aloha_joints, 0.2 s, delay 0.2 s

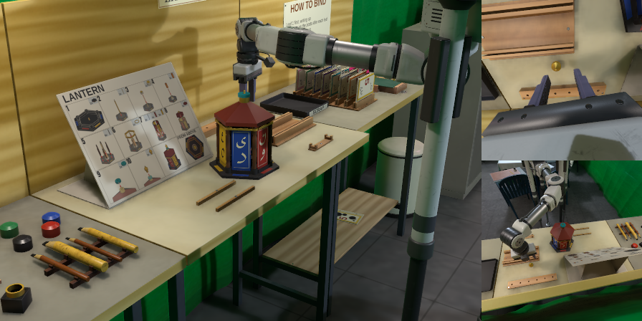R joints -43 95 96 63 -97 -87 -51, 877 129 119, -1 0 -100, -51 86 1, 46. Torso joints 675. Base. Camera -686 1158 677, 78 -50 -38, -54 -84 0
[-0.744, 1.653, 1.684, 1.098, -1.695, -1.516, -0.882, 0.42, 0.675, 0.000, 0.000, 0.000]

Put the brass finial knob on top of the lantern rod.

[-0.679, 1.597, 1.698, 1.009, -1.658, -1.481, -0.847, 0.42, 0.675, 0.000, 0.000, 0.000]
